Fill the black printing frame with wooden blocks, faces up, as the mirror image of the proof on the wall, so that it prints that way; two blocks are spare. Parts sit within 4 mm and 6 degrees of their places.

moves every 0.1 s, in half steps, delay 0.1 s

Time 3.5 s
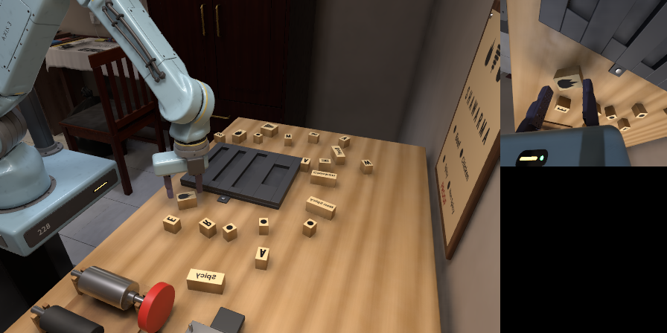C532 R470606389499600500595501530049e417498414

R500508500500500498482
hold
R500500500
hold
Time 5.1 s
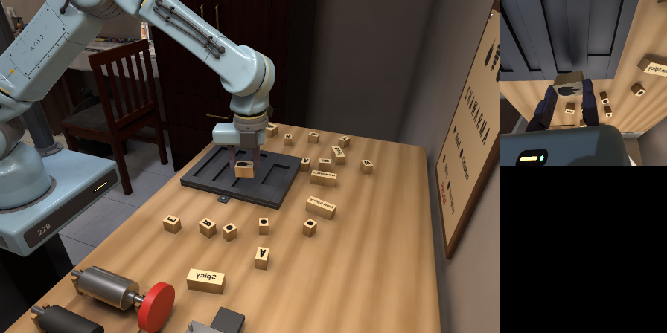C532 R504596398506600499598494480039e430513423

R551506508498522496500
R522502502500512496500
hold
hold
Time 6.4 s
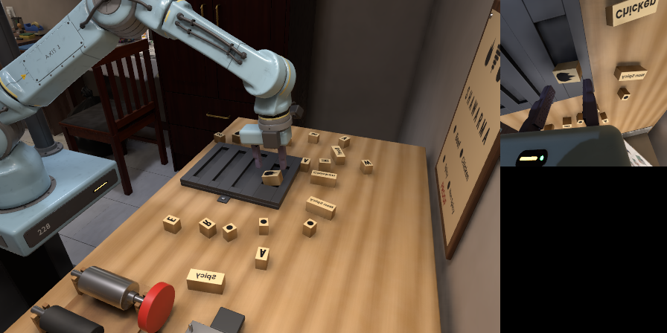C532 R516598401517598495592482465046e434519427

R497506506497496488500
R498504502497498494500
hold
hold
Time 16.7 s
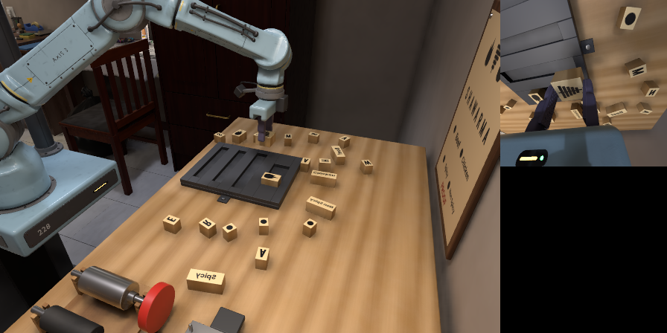C532 R510596437498600495531505595039e434520434

R499500434496394500500
R501502436498394498500
R501504437498394496500
R502510443498398496500
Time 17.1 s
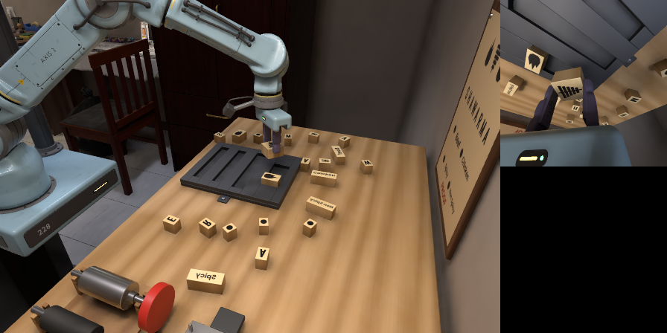C532 R510596422504600493454508588039e433515421

R503514451498404498500
R502512464498426498500
R500508480500452498500
R499504490500476498500
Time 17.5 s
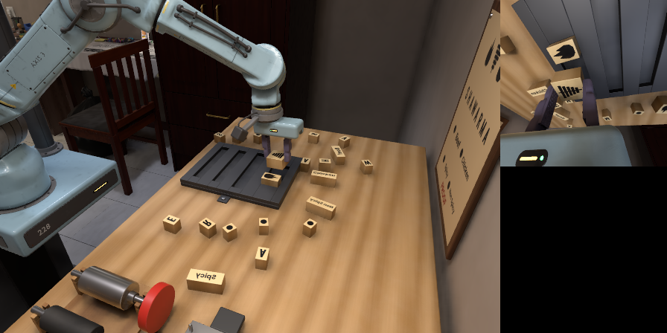C532 R511599413509600495411510544039e432514409

R500502496500492500500
R500500500
hold
hold
hold
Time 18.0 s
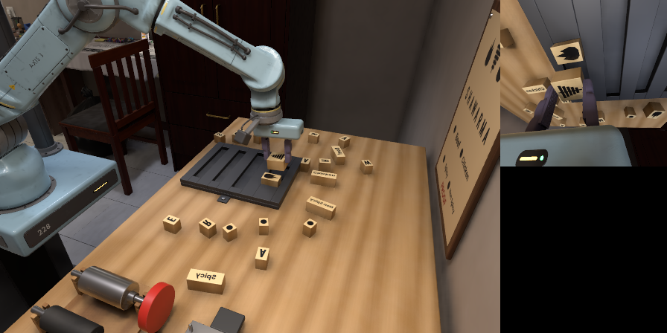C532 R511599412509599496408510538039e432514407

hold
R500508498
R502516496498502498500
R500518496
R498516500
R496516500
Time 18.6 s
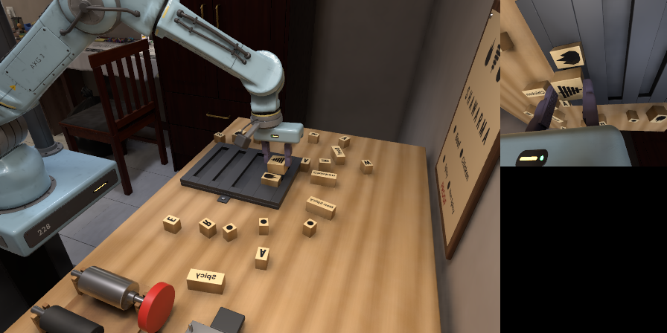C532 R511602411510599495409511539039e432514407

R496516502
R496512502
R496510500500500502500
R498510498503500508500
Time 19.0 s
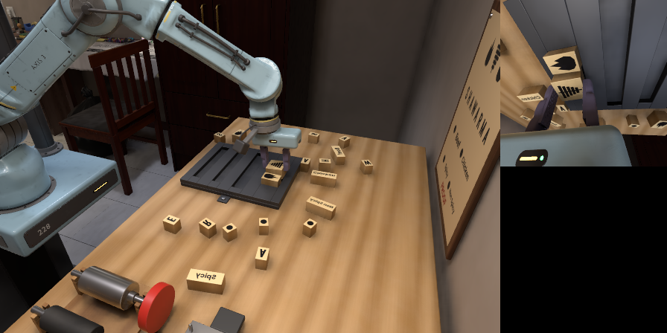C532 R510605412510599495409511539039e433515407

R500508496505500511500
R502508496505500511500
R502506498505500509500
hold
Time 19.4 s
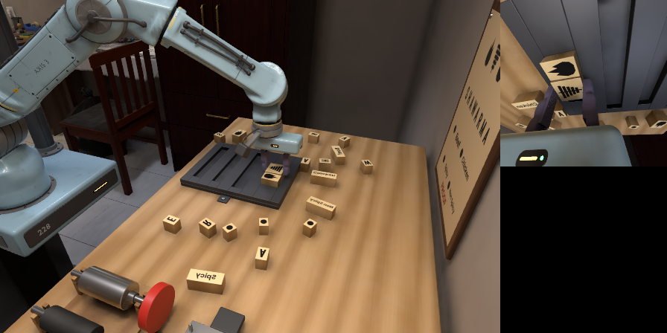C532 R510607411503600498408504539039e435518406

hold
R500502500
hold
R500502500500500500510
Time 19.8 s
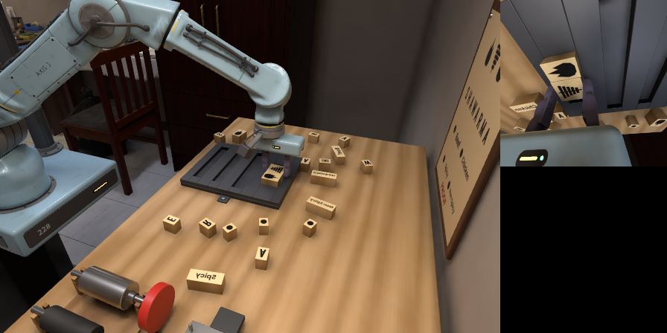C532 R510607411501600499408501539039e436519405

R500502500500500500507
hold
hold
hold
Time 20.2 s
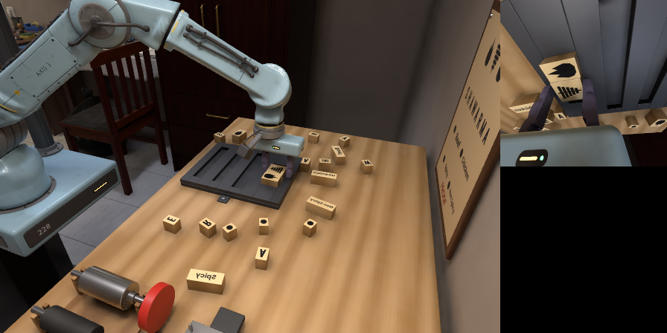C532 R510607411501600499408501539046e436520405

R498494500
R496488502500498500500
R494476505500496500500
R493468513500490500500
R486472534500472500500
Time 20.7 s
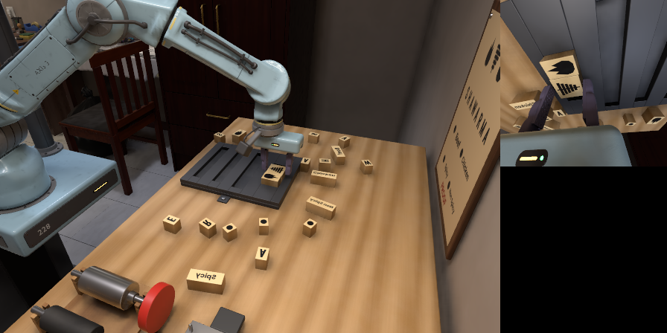C532 R509605411501600499407501538046e435518405

R474484559500452502500
R461494587500430500500
R452498606500412500500
R448502614500404500500
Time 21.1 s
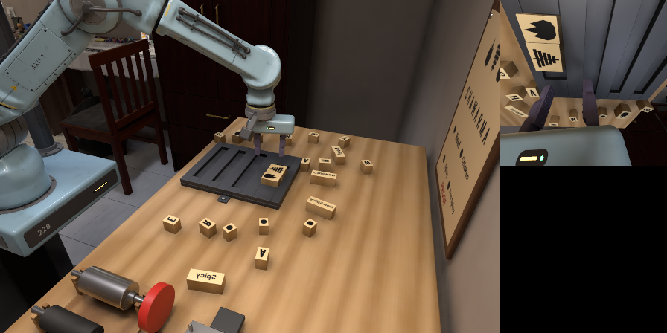C532 R504600423501600499400501505046e431513408

R448506612500406500500
R452512608500410500500
R457514597500420502500
R466514572500440502500
